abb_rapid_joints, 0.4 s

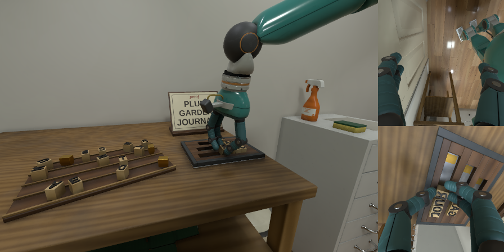R joints 56 107 -56 130 80 -61 58, 372 -401 38, 16 -7 -98, 97 -17 17, 15, tips 0 -16 145, 12 14 146, -12 17 147. L joints -42 95 105 140 -47 108 -64, 194 339 275, 1 0 -100, -50 -87 -1, 126, tips 0 75 145, 12 -74 147, -12 -74 147. Torso joints 436. Base. Head -46 16. Camera 169 -67 200, 67 -69 -27, -72 -70 0
T_ROB_R: MoveAbsJ [56.4,107.5,-55.6,130.3,80.4,-61.4,57.9], vmax, fine, tool0;
T_ROB_R: g_MoveTo 14.9;
T_ROB_R: Set_thumb [0.0,-16.3,144.9];
T_ROB_R: Set_index [11.5,13.9,145.8];
T_ROB_R: Set_middle [-11.5,17.4,147.1];
T_ROB_L: MoveAbsJ [-42.3,95.1,105.0,139.6,-47.3,108.4,-64.0], vmax, fine, tool0;
T_ROB_L: g_MoveTo 126.1;
T_ROB_L: Set_thumb [0.0,75.1,145.4];
T_ROB_L: Set_index [11.5,-74.1,146.5];
T_ROB_L: Set_middle [-11.5,-74.1,146.5];
Set_torso [435.9];
Set_base [0.0,0.0,0.0];
Set_head [-45.8,15.8];

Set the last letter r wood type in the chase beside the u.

T_ROB_R: MoveAbsJ [57.3,105.5,-55.4,123.2,91.0,-64.6,48.2], vmax, fine, tool0;
T_ROB_R: g_MoveTo 0.2;
T_ROB_R: Set_thumb [0.0,-14.1,143.8];
T_ROB_R: Set_index [11.5,13.3,146.2];
T_ROB_R: Set_middle [-11.5,11.9,145.5];
Set_base [-0.1,-0.1,0.0];
